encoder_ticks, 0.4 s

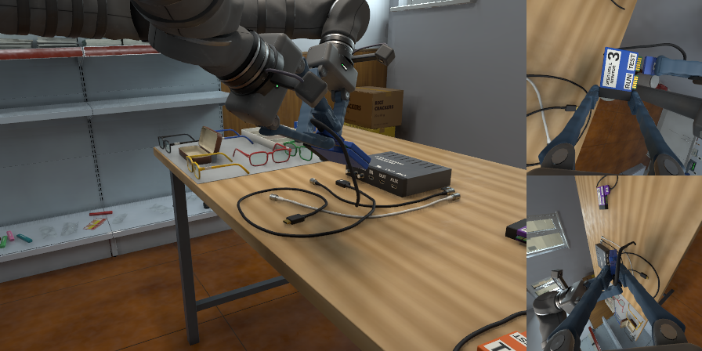R joints 96 -5 -106 86 -153 54 -26, 589 276 214, 61 55 -58, -44 -37 -82, 8. L joints 85 42 -86 39 -108 133 -94, 596 374 177, -27 -55 -79, -63 -52 58, 58. Camera 486 -294 334, 3 95 -30, 100 -4 -3
3137,1994,847,3026,307,2664,1754,8,3011,2527,1071,2493,823,3557,978,58

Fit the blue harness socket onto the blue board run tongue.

3151,1971,843,3035,292,2710,1771,0,3012,2526,1071,2494,822,3556,980,45
